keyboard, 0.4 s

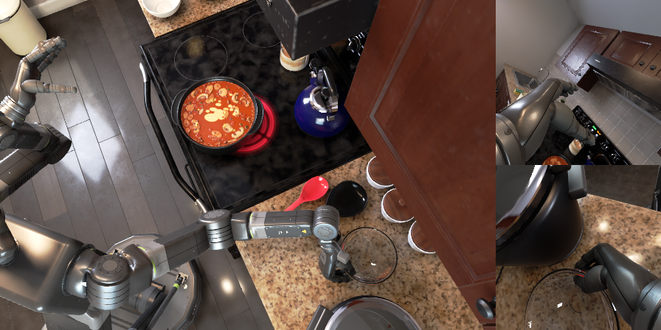R 242 1282 141, 75 62 -22, -61 52 -59, 1, tips 10 39 123, 20 53 124, 5 57 124, -13 58 120, -28 54 108. L -460 818 564, 96 2 28, 26 33 -91, 96, tips 15 12 123, 21 -106 124, 4 -106 125, -13 -107 122, -28 -104 102. Camera 1344, -4 93 36, 100 4 0

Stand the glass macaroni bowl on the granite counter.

R> z13 thumb 1 -10 0 index 0 10 0 middle 0 8 0 ring 0 8 1 little 0 10 0
